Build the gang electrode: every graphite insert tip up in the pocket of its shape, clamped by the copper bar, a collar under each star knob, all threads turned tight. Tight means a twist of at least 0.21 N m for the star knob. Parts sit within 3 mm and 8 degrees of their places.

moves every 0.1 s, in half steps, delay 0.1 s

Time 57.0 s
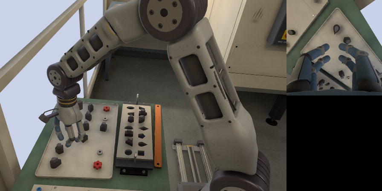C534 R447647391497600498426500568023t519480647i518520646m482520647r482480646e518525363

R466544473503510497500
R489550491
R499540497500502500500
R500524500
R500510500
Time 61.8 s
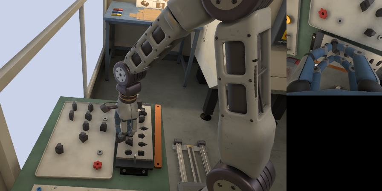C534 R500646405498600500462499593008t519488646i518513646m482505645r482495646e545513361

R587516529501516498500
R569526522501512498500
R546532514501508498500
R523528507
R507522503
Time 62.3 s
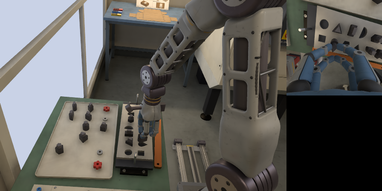C534 R518651411499600500473499596008t519488646i518513646m482505645r482495646e551513364

R502514501
R500508500
hold
R500504500
hold
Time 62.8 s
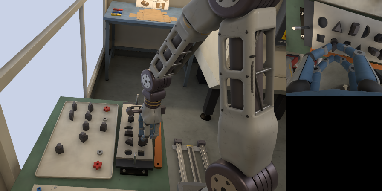C534 R519654411499600501473499596008t519488646i518513646m482505645r482495646e550514367

hold
hold
R498500499499500497500
R498502499497500497500
R500506500
R500508500
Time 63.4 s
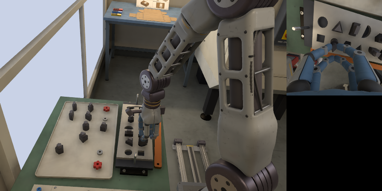C534 R519655411501600500473500596008t519488646i518513646m482505645r482495646e549514368

R500508500
R500510500
R500510500
R500510500
R500506500
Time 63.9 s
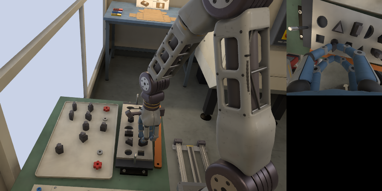C534 R519657411501600499473501596008t519488646i518513646m482505645r482495646e548515370

R500504500
hold
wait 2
Rt500506497i500491496m500492496r500508496
Rt499500500i500499500m500499500r500501500
Rt500499500i500501500m500501500r500499500
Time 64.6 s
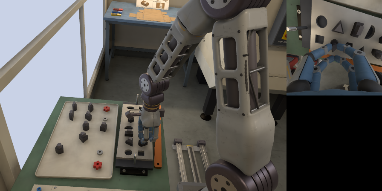C534 R519658411501600499473501596009t519488646i518513646m482505645r482494646e547516371

hold
Rt500499500i500501500m500501500r500499500
hold
Rt500495500i500505500m500505500r500495500
Rt500494500i500506500m500510500r500490500
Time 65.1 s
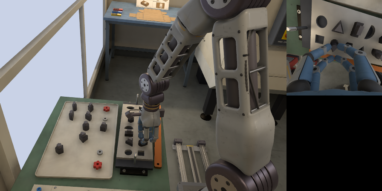C534 R519658411501600499473501596013t518486647i518515647m482508646r482492646e547516371

Rr500490501
Rt500499500i500502500m500507501
Rm500504501
Ri500498500r500498500
hold
R500498500i500499500m500501500
R500490500
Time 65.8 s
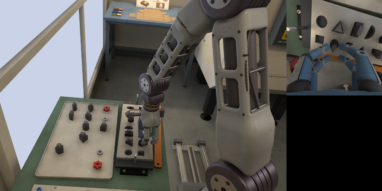C534 R519658411501600499473501596022t518481647i518519647m482518647r482482647e547516371

R497480501501500498500
R481474509502506496500
R456476523502514494500
R433482537501522492500t500499500i500501500m500501500r500499500
R414492547502526490500
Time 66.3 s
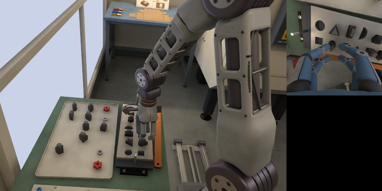C534 R515653413503600500477500597022t518481647i518519647m482519647r482481647e547515368

R405498552503528488500
R403500553502530486500
R405500552501530487500
R409500549500528489500
R421504541501524492500
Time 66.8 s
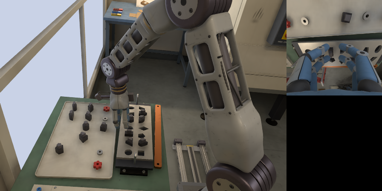C534 R493652425514599500500500600023t518480647i518520647m482520647r482480647e530525378

R439516533501518492500
R461524521500512496500
R481524509501506498500
R495518502
R499510502
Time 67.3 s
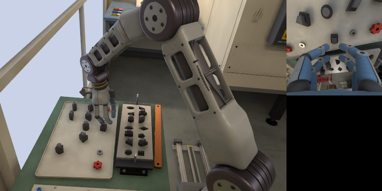C534 R477656433520598497518500598023t518480647i518520647m482520647r482480647e519535386

R501506503
hold
hold
hold
R500504500
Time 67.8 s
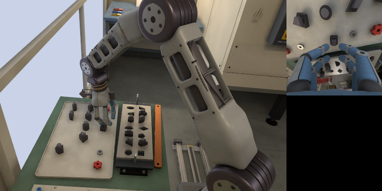C534 R477657433520598497518499598023t518480647i518520647m482520647r482480647e518536386

R500510500
R500518500
R500522500
R500518500
R500512500
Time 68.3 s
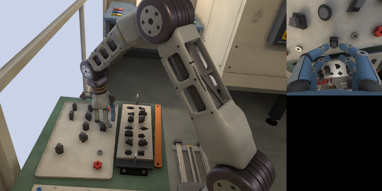C534 R477661434520598497518499598023t518480647i518520647m482520647r482480647e517537387

hold
hold
Rt500503500i500498500m500497500r500502500
Rt500506500i500495500m500494500r500506500
Ri500495500
Rt500506500i500495500m500494500r500506500
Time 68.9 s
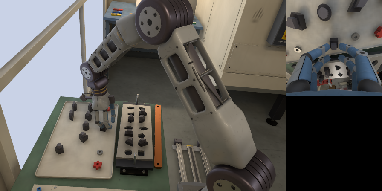C534 R477662434520598497518499598019t518483647i518518647m482518647r482482647e516538388

Rt500506500i500494500m500494500r500506500
Rt500506500m500494500r500506500
Rt500500499i500499499m500494499r500506499
Rm500494500r500506500
Rt500505498i500494498m500497499r500503499
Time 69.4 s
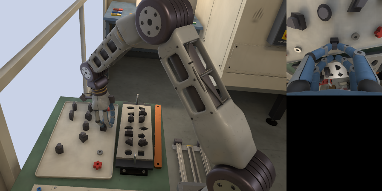C534 R477662433520598497518499598011t518488648i518515648m482509647r482491647e516538388

Rt500511497i500487496m500491496r500508496
Rt500515495i500481493m500485492r500514492
Rt500516493i500479491m500484491r500516491
R500498500i500478490
R501488498
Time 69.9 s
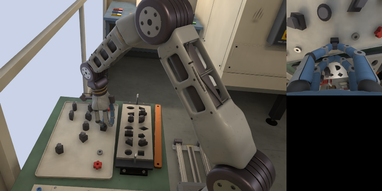C534 R477662433520598497518499598008t518490647i518514647m482506646r482494645e516538388

R503472497
R511446489500498500500
R523428481
R546430461500494500500
R564450444498492499500
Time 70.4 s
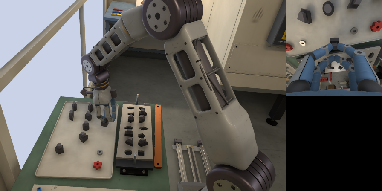C534 R480652431520598498517499599008t518490647i518514647m482505645r482495645e521532383

R578470430498490499500
R583488428500490500500
R587496425500488500500
R584500426498488499500
R578504430498490499500
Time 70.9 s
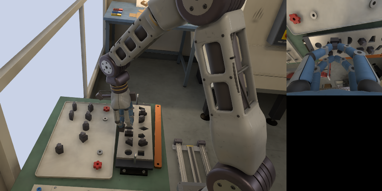C534 R499645414520598499508499600008t518490647i518514647m482505645r482495645e537518369

R571512436500492500500
R560522449501492498500
R544530462499494497500
R524530478
R511524489
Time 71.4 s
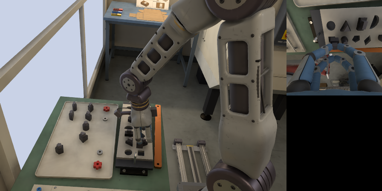C534 R516649400520598501500499600008t518490647i518514647m482505645r482495645e546513360

R503516499500500500500
R500510500
R500506500
R500504500
hold
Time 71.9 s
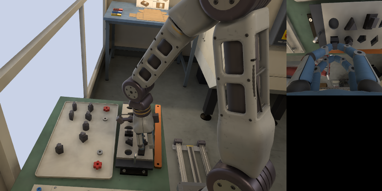C534 R518653398520598501500499600008t518490647i518514647m482505645r482495645e544514362

hold
R500502500
R499504497502498501500
R499506497
R499506497502500501500
R500510500
